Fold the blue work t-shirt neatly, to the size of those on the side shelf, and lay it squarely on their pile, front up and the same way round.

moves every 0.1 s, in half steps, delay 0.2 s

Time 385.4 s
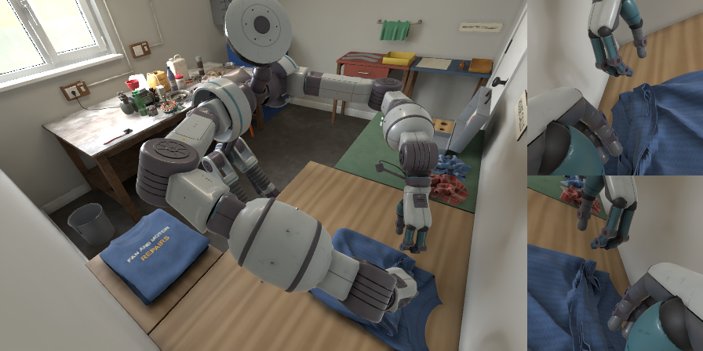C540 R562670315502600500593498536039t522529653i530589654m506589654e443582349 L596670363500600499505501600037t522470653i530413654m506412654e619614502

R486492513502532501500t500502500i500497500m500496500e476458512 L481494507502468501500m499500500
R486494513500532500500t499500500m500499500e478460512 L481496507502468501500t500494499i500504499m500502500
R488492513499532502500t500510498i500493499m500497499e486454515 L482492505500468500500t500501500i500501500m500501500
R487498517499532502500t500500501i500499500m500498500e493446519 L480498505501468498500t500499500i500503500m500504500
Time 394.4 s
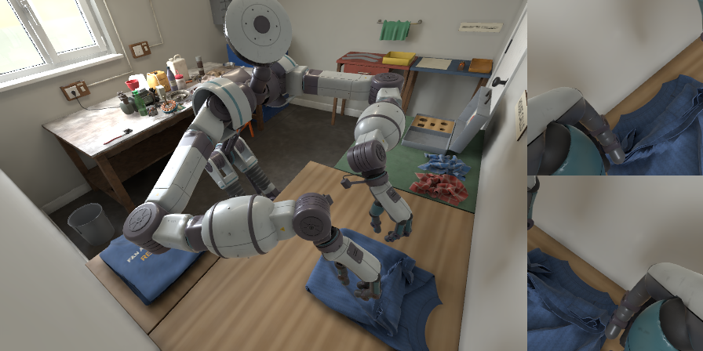C540 R547666326500600500585500447016t521540653i530576654m506577654e413637355 L583668367500600500430500572016t521460653i530424654m506423655e614606492

R513540499497500495500 L505540495497496497500
R515554498497500495500 L504552495497494497500
R519564499495500495500 L505560495495494495500e494528492
R521566500496500493500 L505562495495492495500e493526490
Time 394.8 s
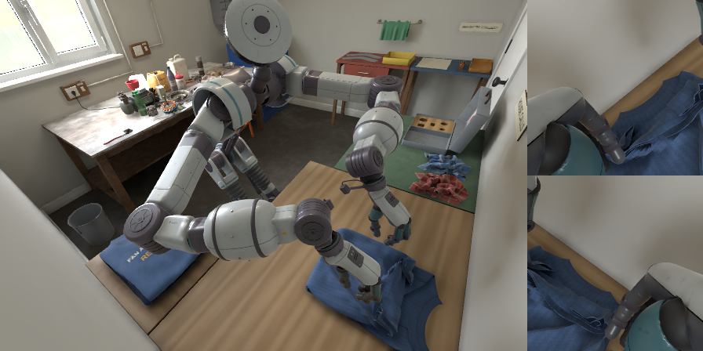C540 R548672326502600499585498447016t521540653i530576654m506577654e413638356 L583673366501600499429502570016t521460653i530424654m506423655e614609491

R518566501496500493500 L505562495495492495500
R516558500497500495500 L503556497495494495500
R515548500497500495500 L503546497495496495500
R511536499497500495500 L503536497497496497500
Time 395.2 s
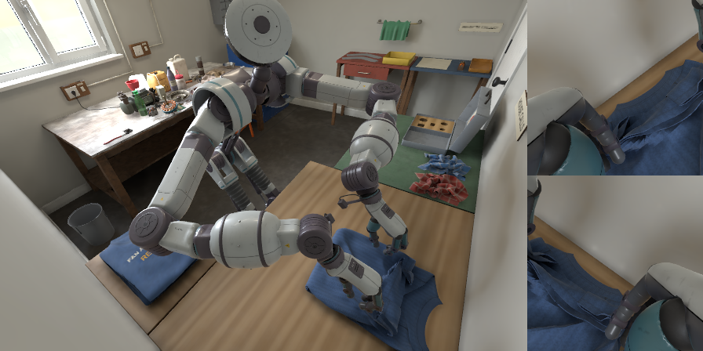C540 R552685325506600497585493447016t521540653i530576654m506577654e413644357 L585686365505600496425506566016t521460653i530424654m506423655e612616489

R506526500 L502526499
R504520501 L501518498e497506497
R502518501 L500518500t501497499i500502499m500502499e497500495
R500516500 L500516500t501493499i500504499m500503499e499504498
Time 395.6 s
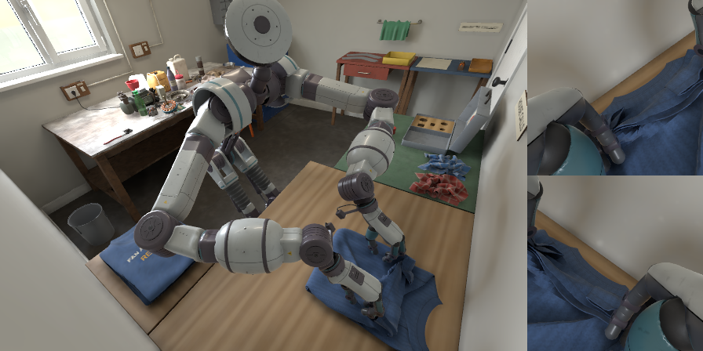C540 R555693325508600495585490447016t521540653i530576654m506577654e414648359 L585694364507600494424509564016t521460653i530424654m506423655e611621489

R500514500 L500514500t501492498i500505499
R500508500 Lt501492498i500505499m500503499
Lt500495499
Lt499500500i500501500m500501500
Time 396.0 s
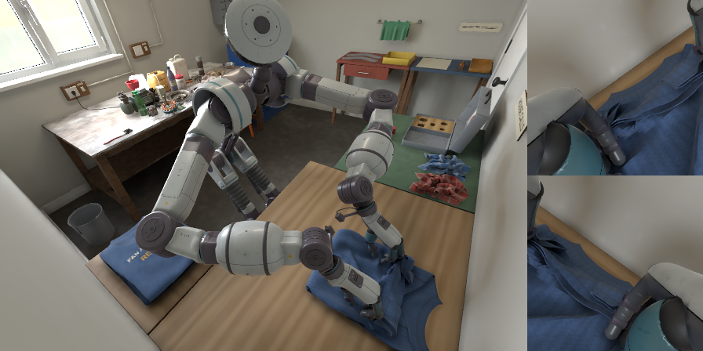C540 R555697325508600495585490447016t521540653i530576654m506576654e414650359 L585697364507600494424510564008t522455652i530427653m506426654e611622488

Lt499503502i500498501
Lt499504502
Lt500504501m500500501
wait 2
R503502497499500498500t500498499i500501500m500501500 L502502499499500498500
R507504496 L505504495t500503501i500498501
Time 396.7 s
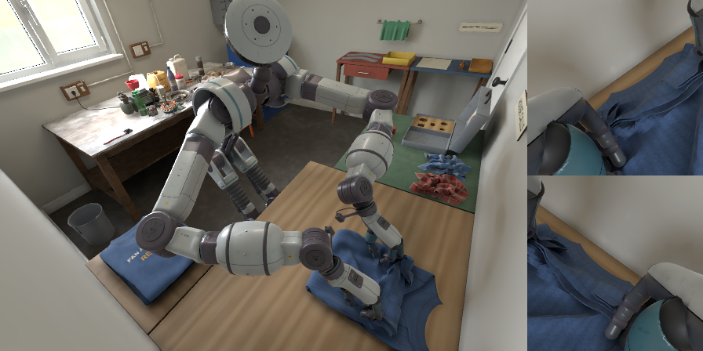C540 R555697325508600495585490447016t521540653i530576654m506576654e414650359 L585697364507600494424510564006t522455652i530428654m506427654e611622488

R510504494t500494499i500505500m500505500 L508504494t499506501i500495501m500496500
R510502494501500502500t500496500i500503500m500503500 L510502493501498502500t499504501
R510500493t500493500i500506500m500506500 L510502493t500507501i500493501m500493501
R510500493501500502500m500505501 L510504493503500503500t500504501i500496500m500496501
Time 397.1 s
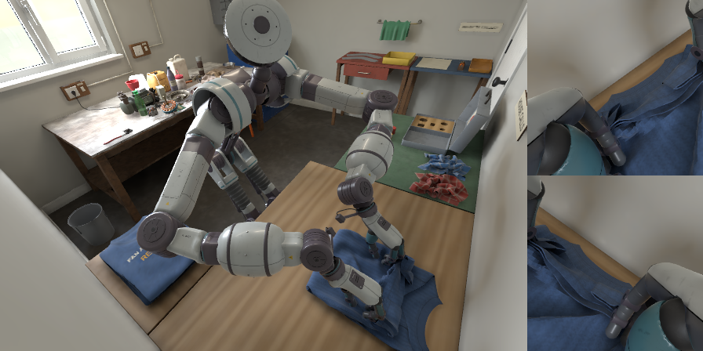C540 R556697325509599494584489448022t521536652i530579654m506579654e415651359 L586697364508599493424511564012t521458653i530426654m506426654e610623488

R510502494501500502500t500492500i500507500m500509501 L510504493t500507501i500493500m500493501
R510502494501500502500i500503501m500506501 L510504493501500502500t500504500i500496500m500496500
R510502494501500502500t501493500i500505500m500508500 L510504493t500506499i500493500m500493500
R510502494501500502500i500503500m500505500 L510504493501500502500i500496500
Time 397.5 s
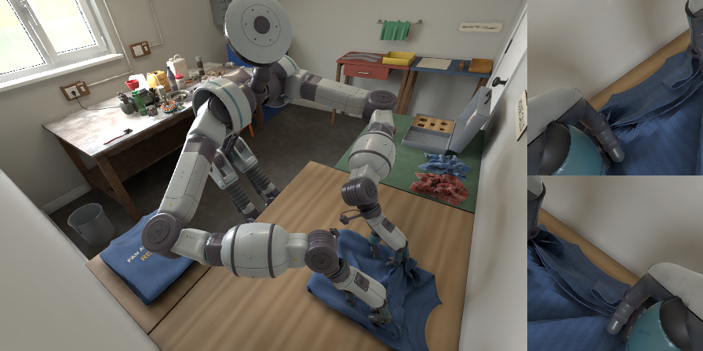C540 R558697324507600496585491447036t521529652i530585654m506586655e418651359 L588697362506600495423508564024t521464654i530420654m506420654e610623487

R510502494501500502500t501493501i500506500m500506500 L510504493t500506500i500493500m500493501
R508502494m500503500 L510504493t500505500i500494500m500493501
R508502494t500493500i500508500m500505500 L508502494500500500500t500508500i500491500m500491500
R510502494499500502500t500496500i500505500m500502500 L508504494502500501500i500494500m500492500
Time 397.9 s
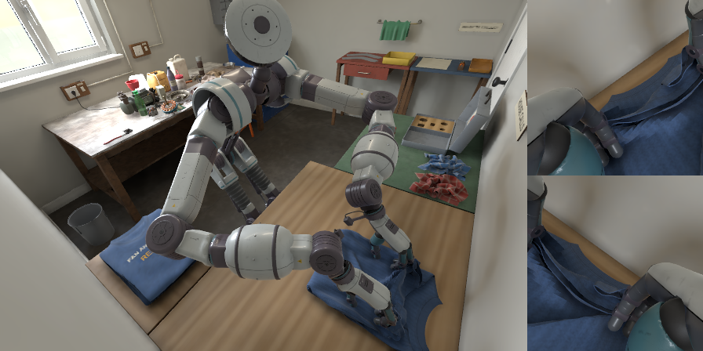C540 R560697322506600497585494447050t522521653i530590655m506593655e421652358 L590697361505600496423506564037t521471653i530414654m506414654e610623487

R510500494t500494500i500507500m500504500 L508504492t500507500i500492500m500491500
R510500493502500501500i500503500 L510504493t500507500i500493500m500492500
R508502492502500501500t500494500i500506500m500507500 L510502493499500502500t501509500i500491500m500490500e499494498
R510502494t500497500m500505500 L508502494t501508500i500493500
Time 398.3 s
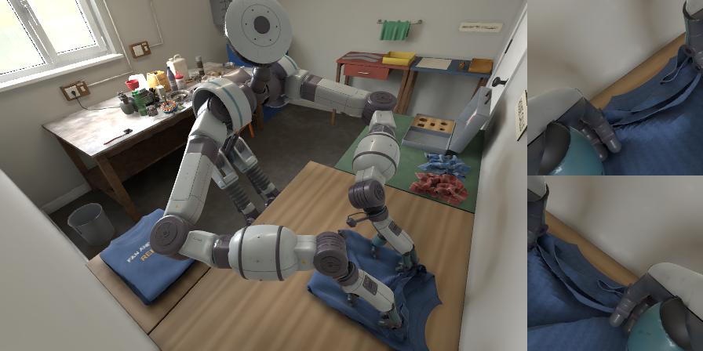C540 R562697321505600497585494447061t522515653i530597655m506597655e424653358 L591697360504600497423505564053t521478653i530405654m506405654e609623486

R509502496t500495500i500508500m500505500 L508502492t500510500i500491500m500491500
R510502494t500497500i500505500m500502500 L508504494t500509500i500492500
R508500492t500495499i500505500m500505500 L510502493500500500500t500512500i500489500m500491500
R508502494i500502500 L508504492t500509500i500492500
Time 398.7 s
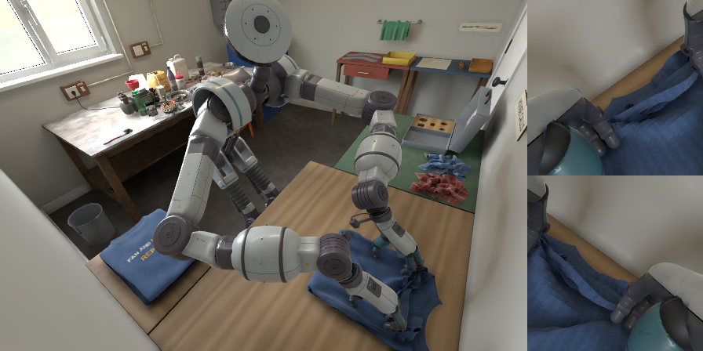C540 R563697321504600498585495447073t521510653i530603655m506602654e426654358 L593697358503600497423504564067t521485653i530399654m506397654e609622485

R508502494499500502500t500494499i500504500m500508500 L508504492t500509500i500492500m500493501
R510500494t500497500i500502500 L508502494500500500500t500509500m500493501
R510500494t500495500i500505500m500509500 L510502493t501511499i500489499m500490500
R509504496502500501500t500493500i500507500m500511499 L510504493t501514498i500486498m500487499
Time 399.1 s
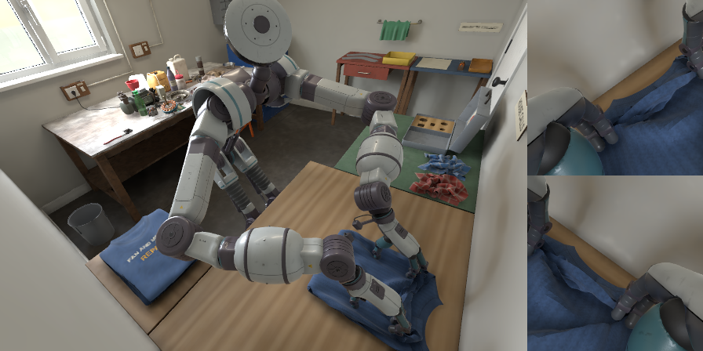C540 R565697319503600497585496447084t521504652i530608655m506608654e428654358 L594697357503600497423504564083t521494653i530391655m506390654e608622485

Rt500490500i500510500m500514499 Lt501516498i500483498m500484499
R503502497t500487499i500510500m500515499 L504504499500500500500t500517498i500482498m500483499
Rt501487498i500510500m500515499 L502502499t500515498i500481497m499482499
Rt501489498m500516499 Lt500512497m499483498
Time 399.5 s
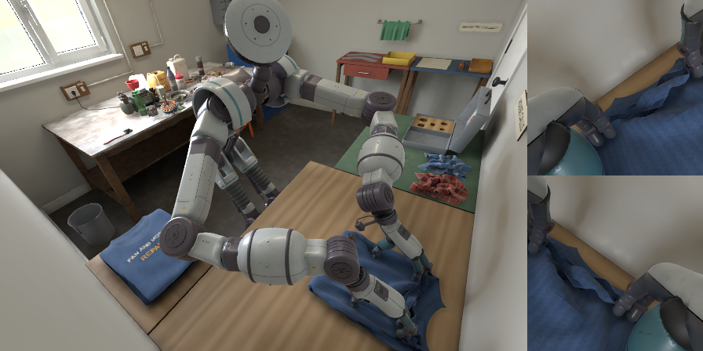C540 R566698319503600498585497447102t521496653i530617655m506621654e430655358 L595697356503600497423504564108t522507652i530378654m506378654e608623484

Rt501495499i499504500 Lt501506497i500494496
Rt501500500i500503499 Lt501501499i500503501
Rt501503500m501501500 Lt500498500i500507503m500497500
Rt500505501m501499501 Lt500496501i500506502m500500501
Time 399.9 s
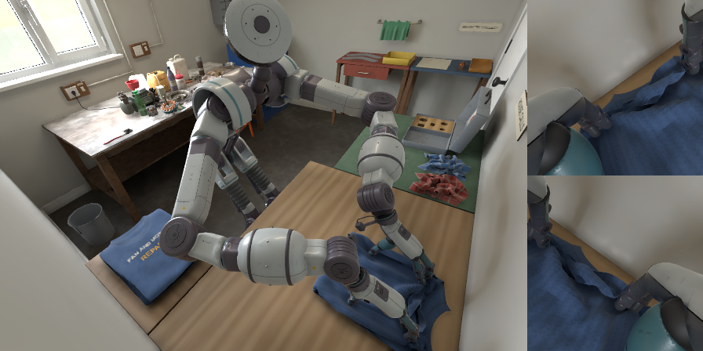C540 R566698318503600498585496447119t522485651i530626655m506637653e430655358 L595697356503600497423504564119t522520649i530364651m506362653e608623484

Ri500501500m500497501 Lt500495501i500503501m500502500
Rt499501501m500495500 Lt500493502i501502501m500504501
Rt499500501m500494501 Lt500491503i501502501m500505501
Rm500495501 Lt500492502m500505501
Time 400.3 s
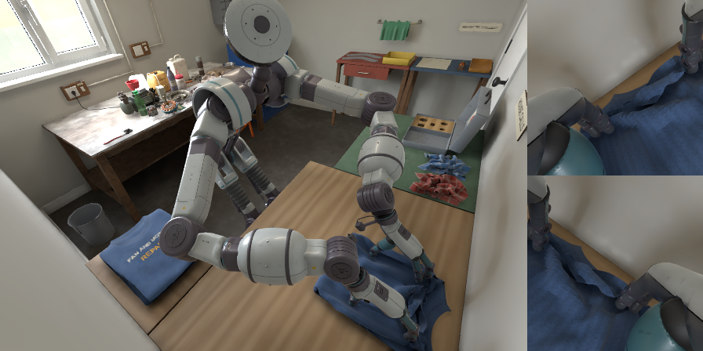C540 R566697318503600498585496447119t523489652i530629654m506635654e430655358 L595697356503600497423504564119t522515650i529371654m506364653e608623484

Rt499500500m500496501 Lm500505500
Rt499501500 Lm500504500
Lm500504500
hold
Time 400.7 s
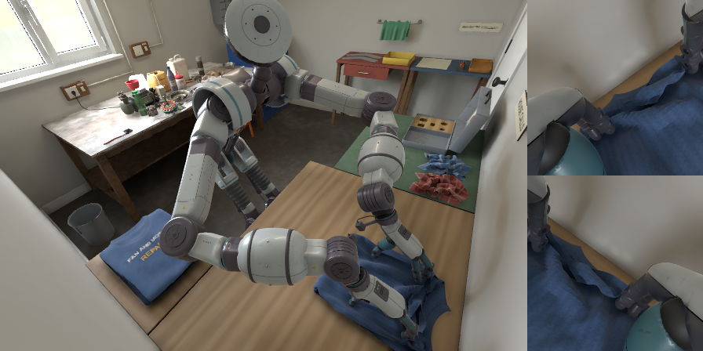C540 R566697318503600498585496447119t522489652i530628654m506629655e430655358 L596697356503600497423504564117t522509652i530373654m506370654e608623484

Rt499501500 Li499500500m500502501
hold
Rt500502500 Lt499498501
Rt500503500
Rt500504500
Li500499500
Rt500501500
hold
Lm500499500
hold
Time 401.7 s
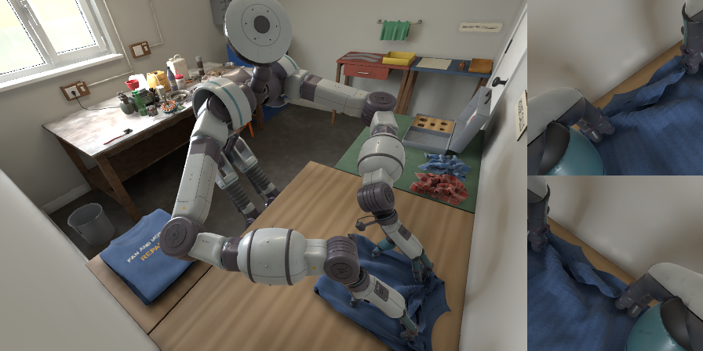C540 R566697318503600498585496447115t522493652i530628654m506629655e430655358 L595697356503600497423504564115t522508653i529373654m506372655e608623484

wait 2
Li501498499
Li501497499m500500499
hold
R500496500 L500498500
R500488500t500501501i500499500m499500500 L500490500t499498501m500501500
R500474500t500503502i500496501m500497500 L502476501t499496501i500502500m500505500
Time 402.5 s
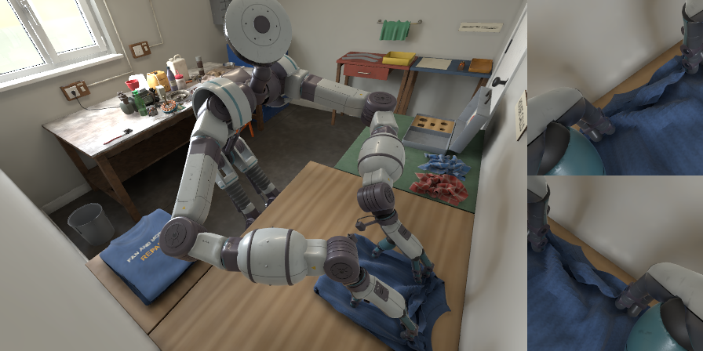C540 R566697318503600498585496447115t522493652i530628654m506629655e430655358 L595697356503600498423504564115t522508653i530373654m506372654e608623484

R500458500t500503501i500494500m500495500e500480492 L502460501i500505501m500506501e506474502
R499458498t500505500i500494500m500492500 L502458501t500495500i500507500m500506501e506470502
R499468496i500496500m500495500 L501468502i500504499m500506501
R498478491t499505500i500495500m500494500 L505476504502500501500t500496500i500504498m500508500
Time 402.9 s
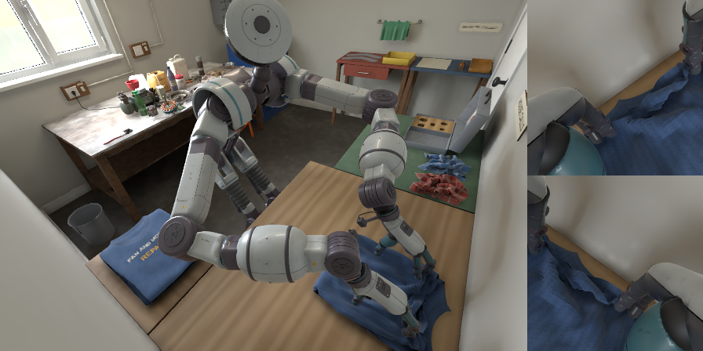C540 R566691318503600498585496447107t522496654i530622655m506625655e430653357 L596691356503600497423504564105t521504654i530380656m506377654e608620485

R498472485501500502500t499504500i500495500m500493500 L509472505t500496500i500505499m500510500
R497470482t500507500i500493500m500490500 L509470507501500502500t500493500i500508500m500510500
R498466485t500509500i500492500m500490500 L509468507501500502500t500491500i500509500m500510500
R496466484t500511500i500490500m500489500 L509466507501500502500t500489500i500510500m500511500
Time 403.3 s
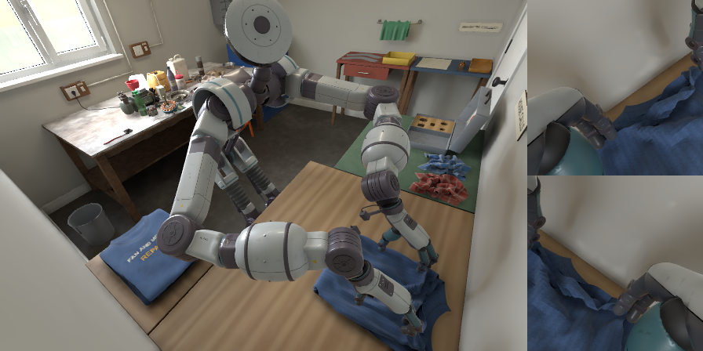C540 R566686316502600499585497447094t521501653i530616655m506616655e431650356 L597685357503600498423503564092t521499653i530386655m506387655e610616485

R496466484501500502500t500510500i500489500m500489500 L510466507t500489500i500510500m500511500
R497466482t500510500i500489500m500489500 L510468507502500501500t500490500i500511500m500511500e506476508
R499466483501500502500t500509500i500489500m500489500 L510468507t500490500i500511500m500505500e505474505
R498472485t500509500i500489500m500489500 L509470505501500502500t500491500i500511500m500506500
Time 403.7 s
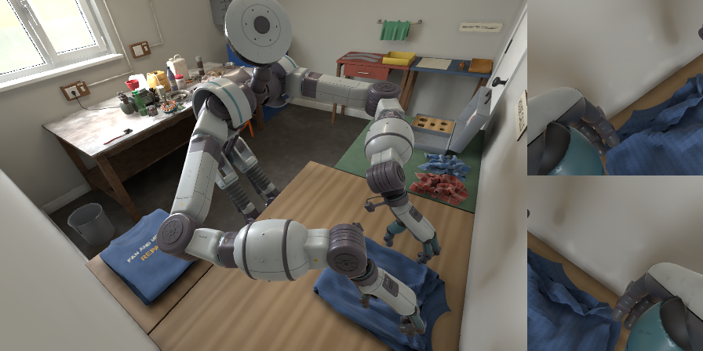C540 R565678313501600499585499447069t521514653i530603655m506602655e432648355 L599678358501600499423502564066t521486653i530399655m506401655e611613487

R499476489t500509500i500495500m500495500 L507476504501500502500t500491500i500505500m500506500
R499486496t500502500i500495500m500495500 L503486503t500497500i500504500
Rt500503500i500496500 Lt500497500m500504500
Rt500502499i500497499m500498499 Li500503499m500502499
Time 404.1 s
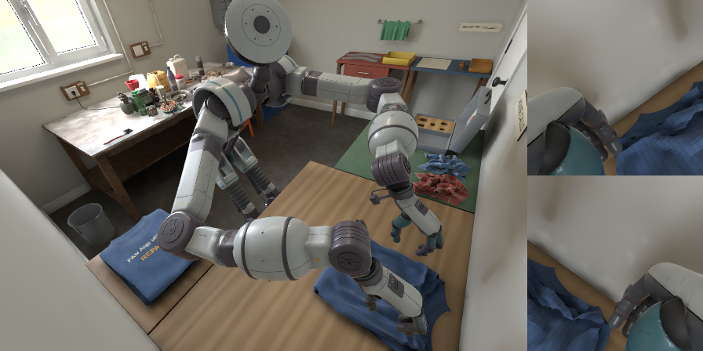C540 R565673310501600500585499447047t521525654i530592655m506591655e434645354 L600673360500600500423500564045t521475653i530410655m506409655e612609489

Rt501513498i500492499m500496499 Lt501491499i500506499m500504499
Rt500502500i500499500m500499500 Lt500498500i500499500m499500500
R495500503t500505500i500497500m500498500 L495502503i500498500m500499500
R489502509t499496501i500503501m500501501 L488502505i500498500m500499500
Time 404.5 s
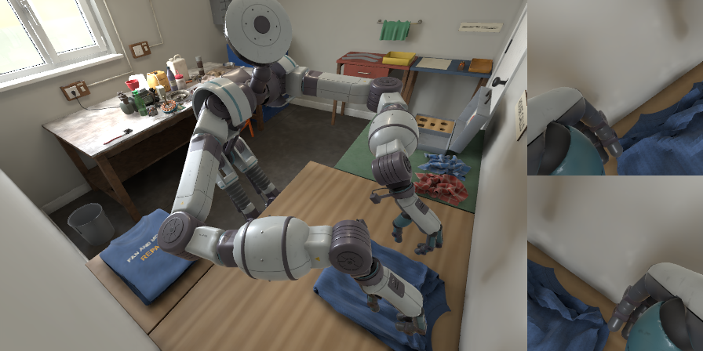C540 R565673310501600500585499447034t522532652i530585654m506587654e434645353 L600673360500600500423500564036t522470653i530415654m506413654e612609489

R480502519m500501500 L478502511
R472502527t500498500i500501500m499500500 L468502516t500499500i500499500
R462504533t500499500 L459506522500502500500t500499500i500500501m500501500e504498507
R455506541501498502500m500499500 L451508526i500499500m500500501e504498507
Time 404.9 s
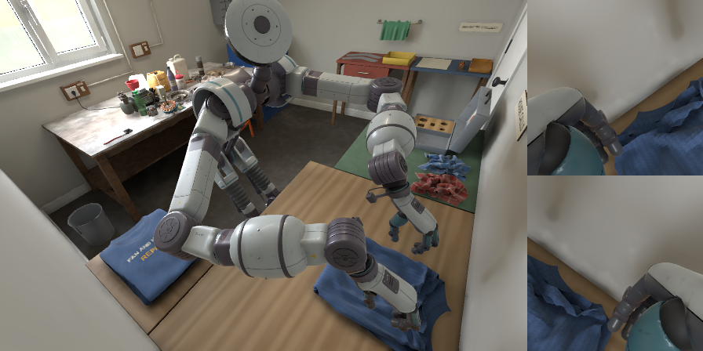C540 R562673313501600500585499447038t521529653i530587655m506588654e432645354 L597673361500600500423500564039t521472653i530413654m506412654e612609489

R453510543 L451512528502502501500t500498500i500501500m500500501e503502505
R455514543t500501500 L451516526t500499500e501506502
R459520542 L454520522i500502500m500502499e500510500
R462524539502498501500 L457524521i500501500e500512500
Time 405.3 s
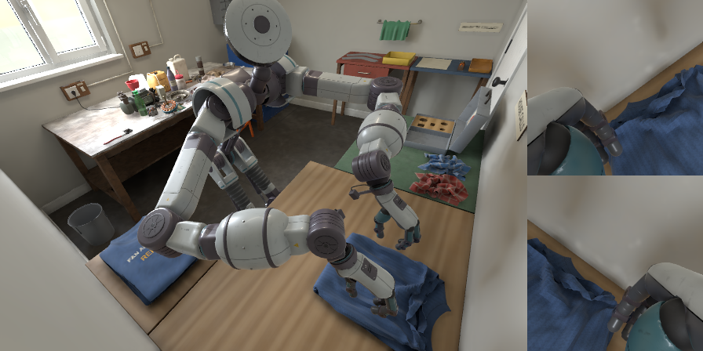C540 R553674321500600499585500448037t521529653i530587654m506587654e421642355 L588675366500600500424500565038t522470653i530412654m506412655e613610491

R465530536e450478509 L461532520e500516500
R468536533501498498500 L466536517500502500500e498518499
R473544528 L471542515e497522497
R476552525501500498500 L473550513499500498500e497528497
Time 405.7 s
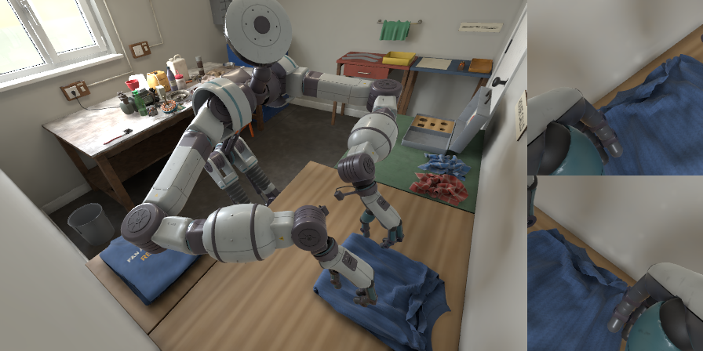C540 R545680329500600500586500449036t521530653i530587654m506587654e410639357 L579680371500600500424500565036t522470653i530414654m506414654e613612491

R482552520499500498500 L479550509e495530496
R487546517499500498500 L483544508e496524499
R490536514 L490534506498500499500
R493528509 L492528506
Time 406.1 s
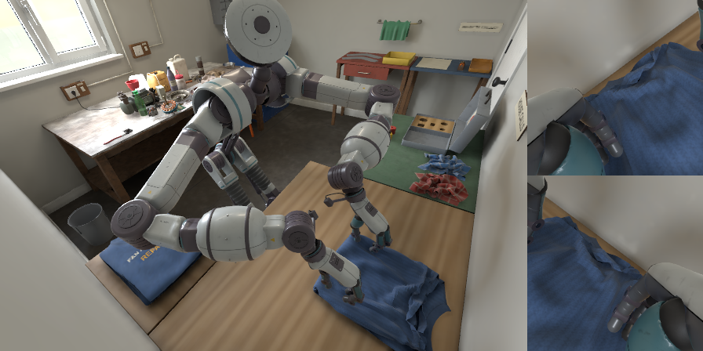C540 R541690334502600498586498449036t521530653i530587654m506587654e403637359 L574690373502600499424502565036t522470653i530414654m506414654e613617490

R496522505 L495520503
R498522501 L498520501
R498522499 L500520500t500501500
R500520500 L500520500
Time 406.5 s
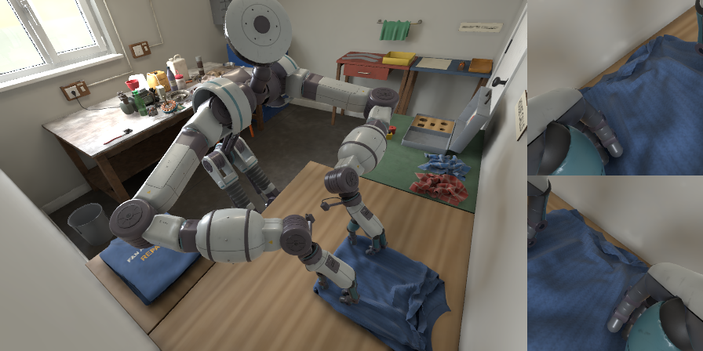C540 R540695336502600499586497449036t521530653i530587654m506587654e401637360 L573695374502600498424503565036t521470653i530414654m506414654e612621490

R500514500 L500514500
R500510500t500499500 L500512500m500500501
hold
hold
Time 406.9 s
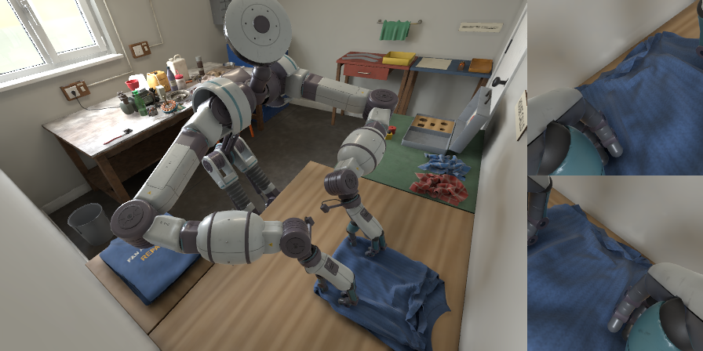C540 R540698336502600498586497449035t521531653i530587654m506586654e401638360 L573697374502600498424503565035t521469653i530413654m506414654e612623490

Rt500498500 Lt500502500
Ri500499500 Lm500499500
Rt501497501 Lt501502500
R498506499m500500501 L498510501i500501500
R498506501 L495510503
R495506505 L492508506t501503501e501496498
R490506506 L488508507
R488506507t500496501 L485508510
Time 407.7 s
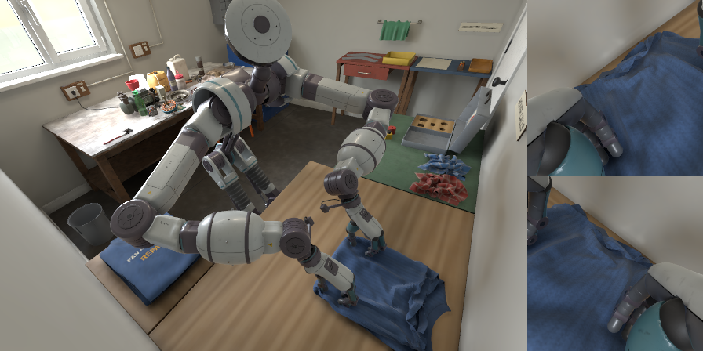C540 R539698336502600498586497449035t521531653i530586654m506586655e401638360 L573697374502600498424503565035t521469652i530413655m506413654e612623490

R485506508t500495501 L482506512t501505501
R484506512 L479508515t501506501m500501500
R482506514m500500499 L477508516
R482506512t500495500 L477508516t500506501
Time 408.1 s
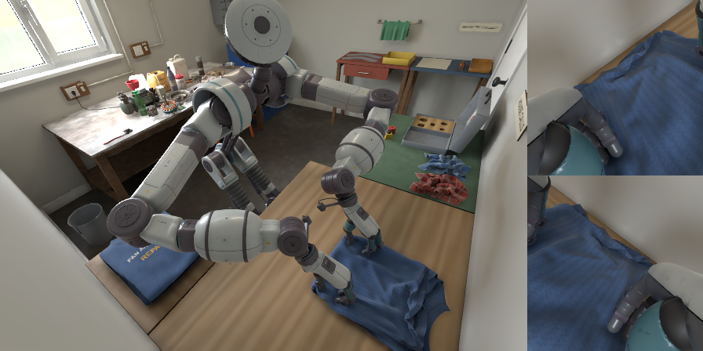C540 R537698337502600498586497449035t521531653i530586654m506587655e399636361 L570697376502600498424503565035t522468653i530414655m506413654e612622490

R482506512 L479508515t500507501
R482506512t500495500 L479508515e499498498
R482506512i500500501 L479508515t500507501m500501500
R482506512 L477506516t500507501
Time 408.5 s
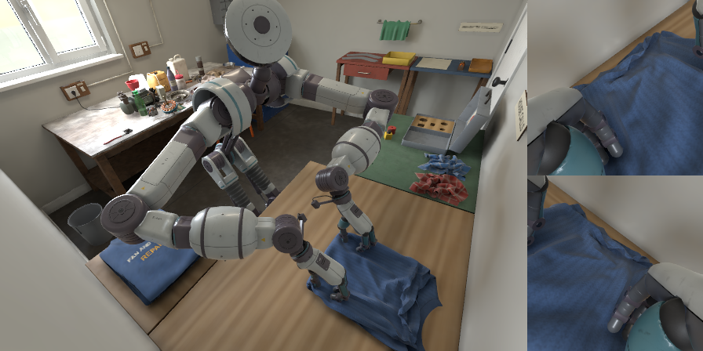C540 R534698340502600498586497449036t521530653i530586654m506586654e395633361 L566697379502600498424503565035t522469653i530414655m506413654e612623491

R484506514 L477508516t499507501
R482506512t501495501 L477508514t499507502
R482506512 L477508514
R482506512i500500499 L477508516
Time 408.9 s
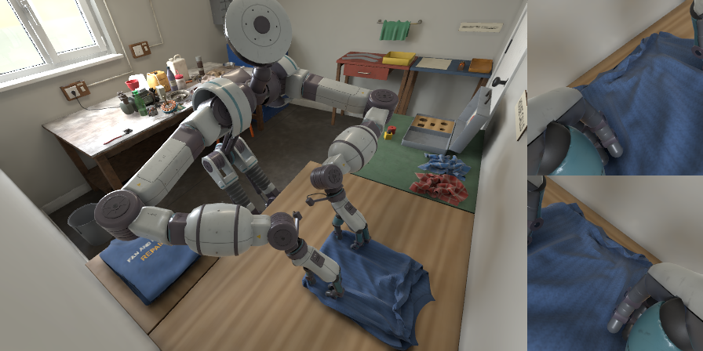C540 R531698342502600498586497449036t521530653i530586655m506587654e392629362 L562697382502600497424503565036t522470653i530414655m506414654e612623491

R482506512t500496501m500500501 L479508517t500506501
R485506510 L479508515e497500495
R487506509i500501500 L482508512
R488506507 L485508508
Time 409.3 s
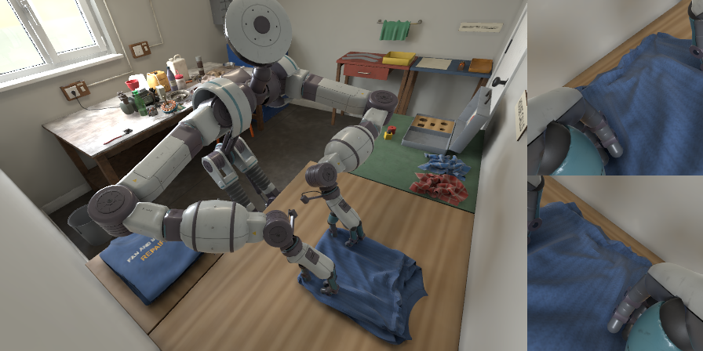C540 R527698345502600498586497449037t522529653i530586655m506586654e389625363 L558697385502600498424503565036t521470654i530414655m506414654e612624491

R490506506 L488508507
R493506504 L490508507t500506500
R495506503t500497501
Lt500507500i500499500
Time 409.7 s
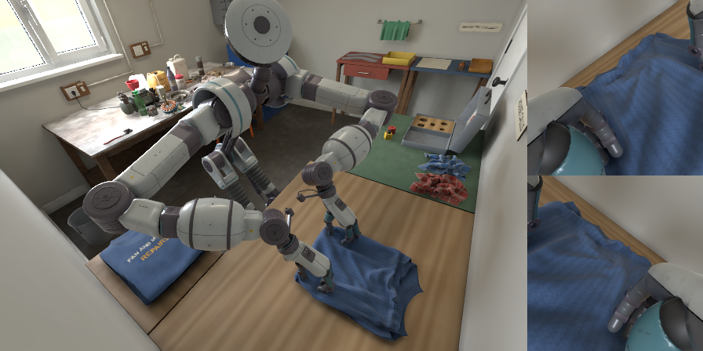C540 R525698346502600498586497449037t521529653i530587655m506586655e388622363 L555697387502600498424503565036t521470654i530414655m506414654e611624490

L498508501m501500501
hold
hold
R498496501m500500499 L498498501
R500486500 L498488501m500499500
